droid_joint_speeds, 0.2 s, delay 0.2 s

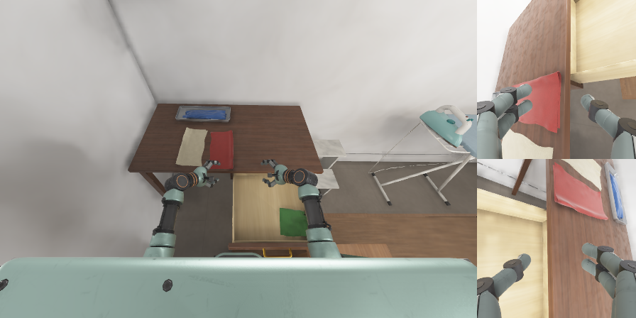R joints -2 2 94 38 -60 -20, 535 -112 902, 53 49 -69, 79 1 61, 67, tips 0 -43 145, 12 41 146, -12 41 147. L joints -4 0 94 40 -54 -27, 533 135 898, 59 -54 -60, -72 -1 -69, 64, tips 0 41 145, 12 -40 147, -12 -40 147. Torso joints 845. Base. Head 0 55. Camera 126 39 1598, 57 -2 -82, 0 -100 2

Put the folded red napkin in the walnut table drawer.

[0.00, 0.05, -0.02, 0.07, 0.02, -0.01, 0.46, 0.000, 0.000, 0.000, 0.000, 0.000, 0.000, 0.000, 0.000, 0.000, 0.00, -0.05, 0.01, -0.07, -0.01, 0.01, 0.48, 0.000, 0.000, 0.000, 0.000, 0.000, 0.000, 0.000, 0.000, 0.000, 0.000, 0.000, 0.173, 0.00, 0.00, 0.00]
